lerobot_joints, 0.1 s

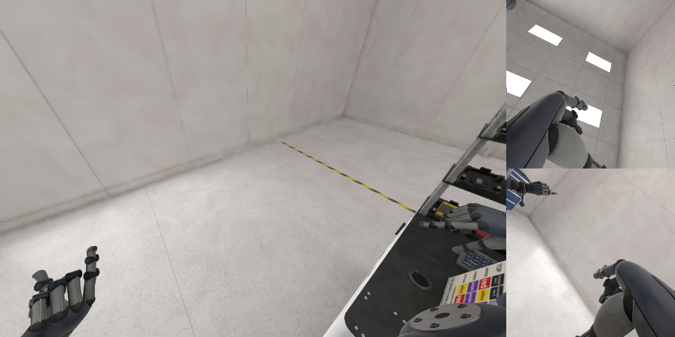R joints 17 130 -91 92 33 90 27, 204 -555 304, 45 32 -84, 52 67 53, 72, tips 15 -12 123, 15 106 123, 6 44 74, -10 40 66, -21 39 60. L joints -27 14 14 129 -24 45 -28, 403 245 351, 83 11 55, 14 91 -39, 72, tips 15 12 123, 15 -106 123, 6 -44 74, -10 -41 66, -22 -39 59. Torso joints 800. Base. Head -20 34. Camera 132 -31 680, 77 -28 -56, -34 -94 0
{"right_j1.pos": 16.7, "right_j2.pos": 129.8, "right_j3.pos": -91.1, "right_j4.pos": 92.1, "right_j5.pos": 32.7, "right_j6.pos": 89.9, "right_j7.pos": 27.4, "right_grip.pos": 75, "right_thumb_x.pos": 15.1, "right_thumb_y.pos": -11.9, "right_thumb_z.pos": 122.7, "right_index_x.pos": 15.2, "right_index_y.pos": 106.1, "right_index_z.pos": 123.5, "right_middle_x.pos": 6.4, "right_middle_y.pos": 43.7, "right_middle_z.pos": 73.8, "right_ring_x.pos": -9.9, "right_ring_y.pos": 40.0, "right_ring_z.pos": 65.9, "right_little_x.pos": -21.1, "right_little_y.pos": 39.5, "right_little_z.pos": 59.5, "left_j1.pos": -26.7, "left_j2.pos": 14.0, "left_j3.pos": 13.9, "left_j4.pos": 128.9, "left_j5.pos": -23.9, "left_j6.pos": 44.6, "left_j7.pos": -28.4, "left_grip.pos": 75, "left_thumb_x.pos": 14.6, "left_thumb_y.pos": 12.3, "left_thumb_z.pos": 122.9, "left_index_x.pos": 15.1, "left_index_y.pos": -105.7, "left_index_z.pos": 123.5, "left_middle_x.pos": 6.5, "left_middle_y.pos": -43.5, "left_middle_z.pos": 74.0, "left_ring_x.pos": -10.1, "left_ring_y.pos": -40.5, "left_ring_z.pos": 65.7, "left_little_x.pos": -21.7, "left_little_y.pos": -38.8, "left_little_z.pos": 59.3, "t1.pos": 800.3, "forward.pos": 0.0, "left.pos": 0.0, "turn_left.pos": 0.0, "pan.pos": -20.1, "tilt.pos": 34.4}

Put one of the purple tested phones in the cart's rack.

{"right_j1.pos": 16.6, "right_j2.pos": 129.8, "right_j3.pos": -91.0, "right_j4.pos": 92.0, "right_j5.pos": 32.7, "right_j6.pos": 89.9, "right_j7.pos": 27.5, "right_grip.pos": 75, "right_thumb_x.pos": 15.1, "right_thumb_y.pos": -11.9, "right_thumb_z.pos": 122.8, "right_index_x.pos": 15.2, "right_index_y.pos": 106.3, "right_index_z.pos": 123.9, "right_middle_x.pos": 6.4, "right_middle_y.pos": 43.7, "right_middle_z.pos": 73.9, "right_ring_x.pos": -10.0, "right_ring_y.pos": 40.2, "right_ring_z.pos": 65.5, "right_little_x.pos": -20.8, "right_little_y.pos": 39.5, "right_little_z.pos": 59.6, "left_j1.pos": -26.5, "left_j2.pos": 14.0, "left_j3.pos": 13.8, "left_j4.pos": 128.8, "left_j5.pos": -24.0, "left_j6.pos": 44.5, "left_j7.pos": -28.4, "left_grip.pos": 74, "left_thumb_x.pos": 14.6, "left_thumb_y.pos": 12.3, "left_thumb_z.pos": 123.0, "left_index_x.pos": 15.1, "left_index_y.pos": -105.8, "left_index_z.pos": 123.5, "left_middle_x.pos": 6.5, "left_middle_y.pos": -44.3, "left_middle_z.pos": 73.3, "left_ring_x.pos": -10.1, "left_ring_y.pos": -40.2, "left_ring_z.pos": 65.3, "left_little_x.pos": -21.5, "left_little_y.pos": -38.8, "left_little_z.pos": 59.3, "t1.pos": 800.3, "forward.pos": -26.1, "left.pos": -0.4, "turn_left.pos": 2.1, "pan.pos": -20.1, "tilt.pos": 34.4}
